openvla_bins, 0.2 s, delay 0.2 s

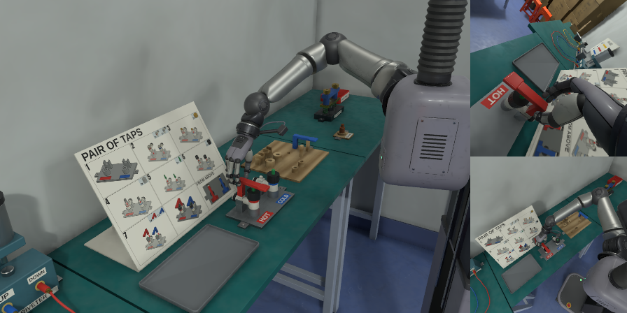R 16 59 1097, 4 90 43, -61 36 -71, 28, tips 13 18 104, 20 59 105, 6 59 105, -8 34 55. Base. Camera 639, -3 -90 -43

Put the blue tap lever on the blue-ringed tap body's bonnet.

129 116 126 128 128 128 91 128 128 128 128 128 128 128 128 128 128 128 128 128 128 128
